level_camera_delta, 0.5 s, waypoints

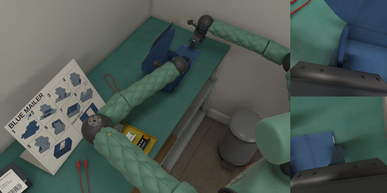R 294 1112 1344, -23 95 21, 54 -6 84, 0. L 76 1099 1018, -42 87 27, 54 0 84, 9. Base. Camera 1127, 1 77 64, 100 -1 0

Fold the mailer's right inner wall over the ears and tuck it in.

R496485494494500510500 L500505500501500502498 B500500500
